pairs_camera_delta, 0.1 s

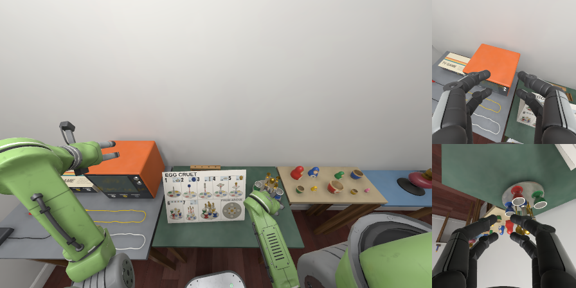R 269 275 689, 51 28 81, -61 -55 57, 21, tips 18 -19 146, 18 19 146, -18 19 146, -18 -19 146. L -389 28 491, -23 -3 97, 95 -21 22, 46, tips 18 31 146, 18 -32 146, -18 -31 147, -18 31 146. Base. Camera 1660, 0 -72 -69

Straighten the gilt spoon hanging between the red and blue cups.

R: position x=-1 y=-33 z=+20 rotation rx=-0.8 ry=+8.0 rz=+10.0 thumb thumb_x=+0 thumb_y=+0 thumb_z=+0 index index_x=+0 index_y=+0 index_z=+0 middle middle_x=+0 middle_y=+0 middle_z=+0 ring ring_x=+0 ring_y=+0 ring_z=+0 | L: position x=+0 y=+0 z=-1 rotation rx=+0.1 ry=+0.0 rz=+0.0 grip=-1 index index_x=+0 index_y=+0 index_z=+0 middle middle_x=+0 middle_y=+0 middle_z=+0 ring ring_x=+0 ring_y=+0 ring_z=+0
